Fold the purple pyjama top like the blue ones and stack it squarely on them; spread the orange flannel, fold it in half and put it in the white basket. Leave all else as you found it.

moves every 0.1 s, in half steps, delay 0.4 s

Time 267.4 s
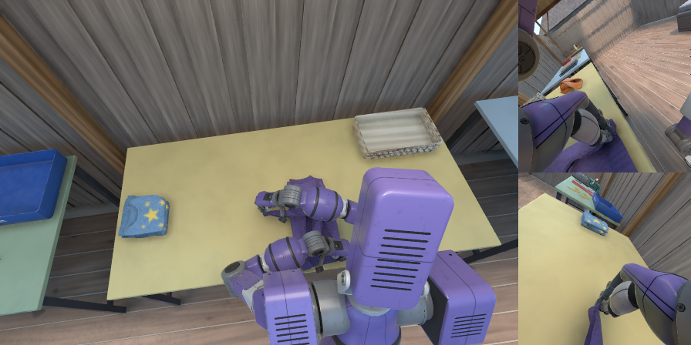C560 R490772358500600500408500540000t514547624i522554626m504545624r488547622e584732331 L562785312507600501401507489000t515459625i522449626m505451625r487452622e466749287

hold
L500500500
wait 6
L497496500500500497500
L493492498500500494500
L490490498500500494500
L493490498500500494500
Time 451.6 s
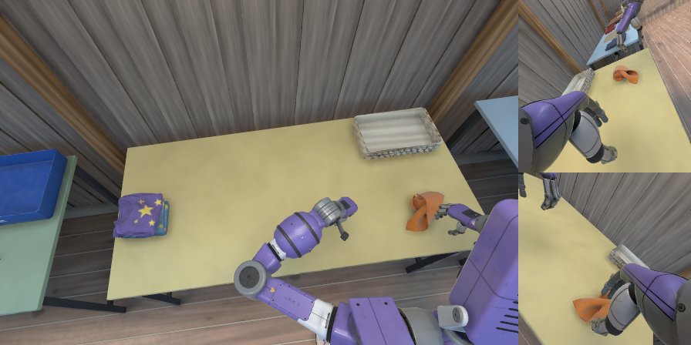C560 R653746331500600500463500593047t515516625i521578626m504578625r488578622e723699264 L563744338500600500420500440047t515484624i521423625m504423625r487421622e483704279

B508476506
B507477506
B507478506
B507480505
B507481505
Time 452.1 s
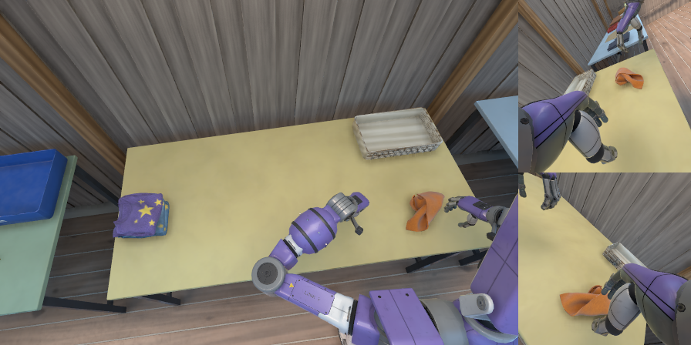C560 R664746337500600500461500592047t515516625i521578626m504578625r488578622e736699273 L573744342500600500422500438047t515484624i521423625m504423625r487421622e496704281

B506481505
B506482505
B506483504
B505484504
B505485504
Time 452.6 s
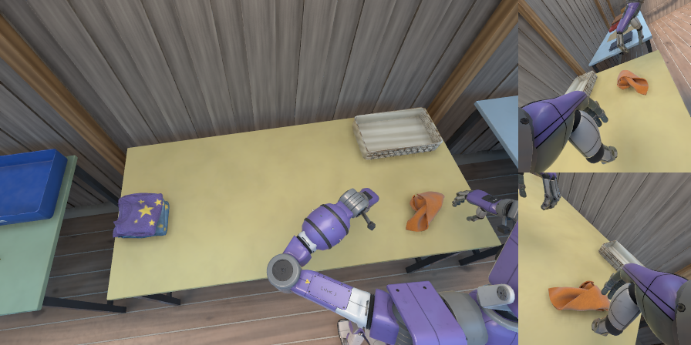C560 R673746343500600500459500591047t515516625i521578626m504578625r488578622e746699280 L582744346500600500423500436047t515484624i521423625m504423625r487421622e506704283

B505486504
B504487503
B503489503
R499500499 B503490503
B503491503
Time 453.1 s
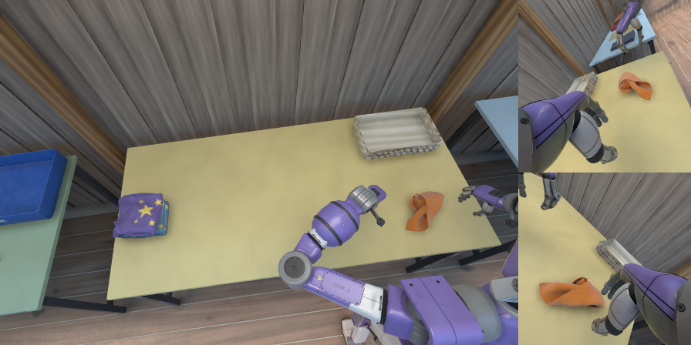C560 R680746347500600500457500590047t515516625i521578626m504578625r488578622e755699286 L590744349500600500424500435047t515484624i521423625m504423625r487421622e515704285

B503491502
B503492502
B503493502
B502495501
B501496501
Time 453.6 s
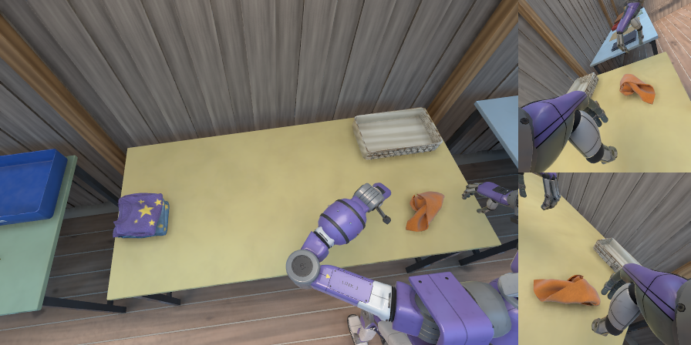C560 R684746350500600500456500590047t515516625i521578626m504578625r488578622e759699289 L593744350500600500425500434047t515484624i521423625m504423625r487421622e519704286

B501497501
hold
hold
hold
hold
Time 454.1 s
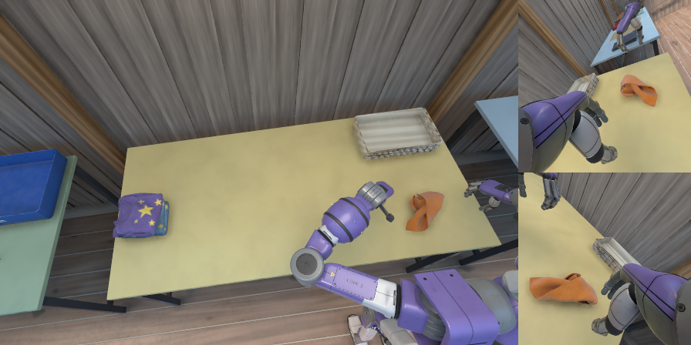C560 R686746352500600500456500590047t515516625i521578626m504578625r488578622e762699291 L596744352500600500425500434047t515484624i521423625m504423625r487421622e522704287

hold
hold
L533522494501504499500t500498500i500501500r500503500
L564544486501506499500t500494500i500503500m500502500
L578552483503508497500t500498500i500502500r500502500
L577550485503508497500t500495500i500503500r500501500
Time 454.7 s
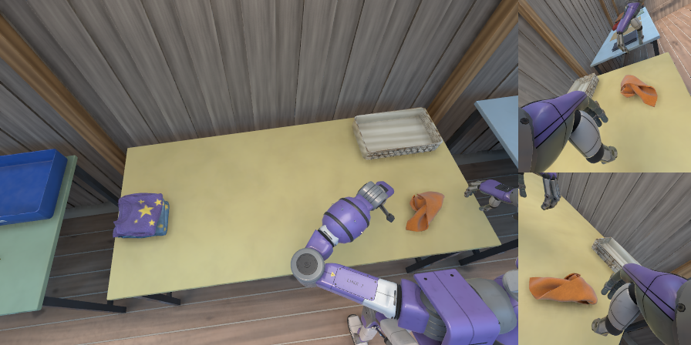C560 R686746352500600500456500590047t515516625i521578626m504578625r488578622e763699292 L596744352500600500425500434047t515484624i521423625m504423625r487421622e522704287

L577552482503508497500t500501500i500501500m500501500
L577552482503508497500
L578552483503508497500i500499500
L572548486503508497500
L558548486503508497500
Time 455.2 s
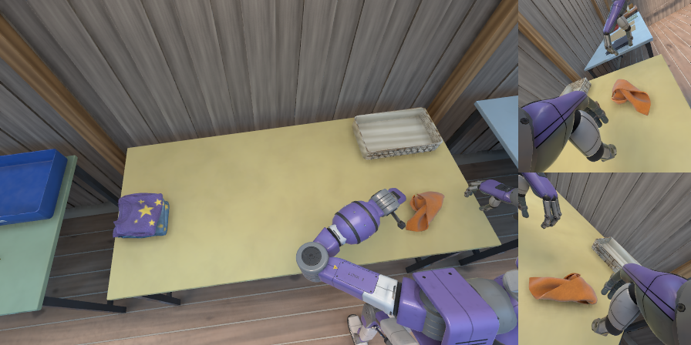C560 R687746352500600500456500590047t515516625i521578626m504578625r488578622e763699292 L611754349502600501422502438041t515480624i521425625m504424625r487424622e528713293

L540544487503506497500
L531542486503504497500e518524499
L531540489503504497500
L533542488501504496500
L530542488501504496500
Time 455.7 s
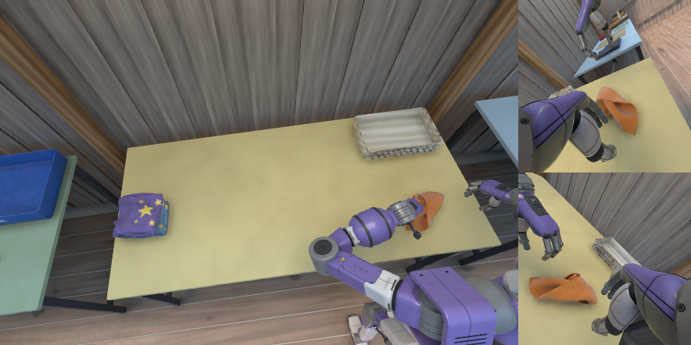C560 R687746352500600500456500590047t515516625i521578626m504578625r488578622e763699292 L630768344504600503417505444042t515481624i521425625m504425625r487424622e540726300

L519530493
L507520499
L503516500
L500516500
L500516500
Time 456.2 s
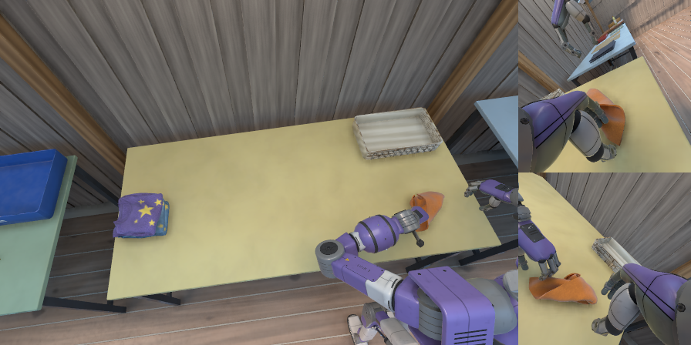C560 R686746352500600500456500590047t515516625i521578626m504578625r488578622e763699292 L640780341508600504415509448042t515481624i521425625m504425625r487424622e546734299

L503514500
L503510500
L500504500
hold
hold
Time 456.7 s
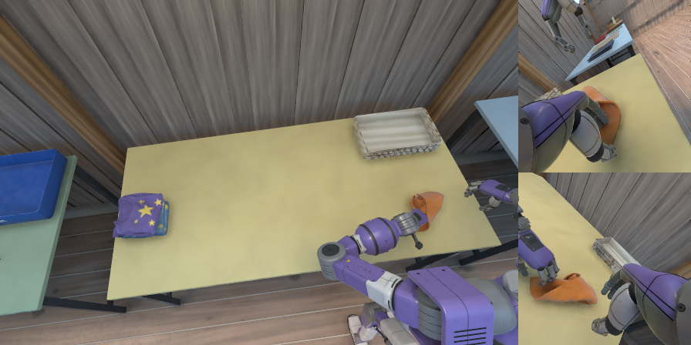C560 R686746352500600500456500590047t515516625i521578626m504578625r488578622e763699292 L640784341508600505415509448042t515481624i521425625m504425625r487424622e547736298

Lt500497500i500503500m500503500r500503500
L500502500499500501500t500495500i500505500m500505500r500505500
Lr500505500
Lt500495500i500505500m500505500r500505500
L500504500t500496500i500505500m500505500r500505500
L500504500500500503500t500496500i500505500m500505500r500505500
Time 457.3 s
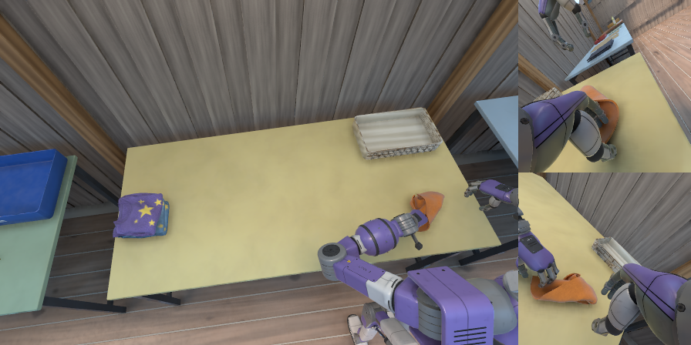C560 R686746352500600500456500590047t515516625i521578626m504578625r488578622e763699292 L640785341508600504415509448040t515480624i521426625m504426625r487425622e547736298

Lt500496500i500505500m500505500r500505500
Lt500495500i500505500m500505500r500505500
Lt500495500i500505500m500505500r500505500
Lt500495500i500505500m500505500r500505500
Lt500495500i500506500m500505500r500505500
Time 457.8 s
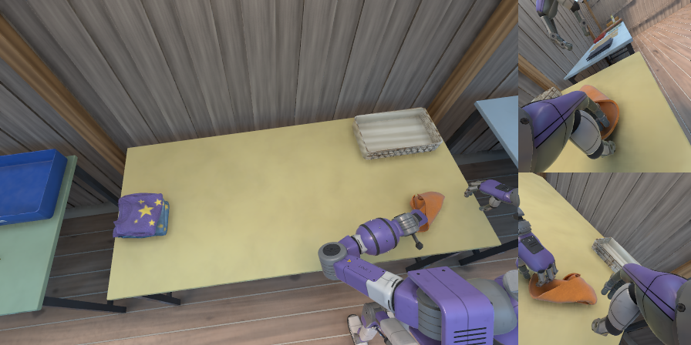C560 R686746352500600500456500590047t515516625i521578626m504578625r488578622e763699292 L641785341506600504415507448026t515474624i521434625m504433625r487433622e548736298

Lt500495500i500506500m500505500r500505500
Lt500495500i500506500m500505500r500506500
Lt500495500i500506500m500505500r500506500
Lt500495500i500507500m500505500r501506500
Lt500495500i500507499m500505500r501506500
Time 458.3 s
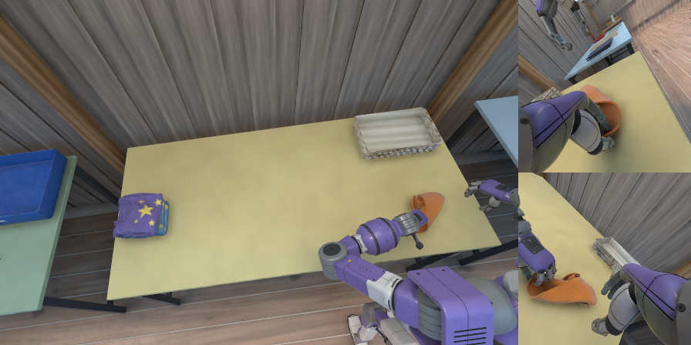C560 R686746352500600500456500590047t515516625i521578626m504578625r488578622e763699292 L641785341506600504415508448012t515467625i521441626m504440625r487440622e548736298

Lt499493499i500507498m500506499r500506500
Lt499494499m500506499r500506499
Lt500488496i499508497m500504498
Lt502475490i498514494m500507496
Lt504464483i497521491m501511494
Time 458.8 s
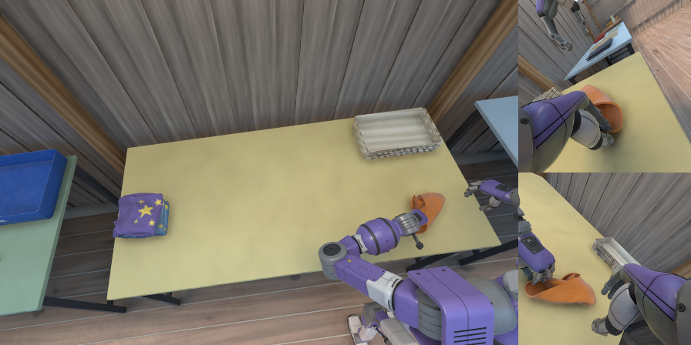C560 R686746352500600500456500590047t515516625i521578626m504578625r488578622e763699292 L641785341506600504415508448003t516464626i522447626m504445626r488449622e548736298

Lt504462481i497523489m501512494
hold
hold
L500494503500500497500
L500482506501498496500
L500474508503498494500
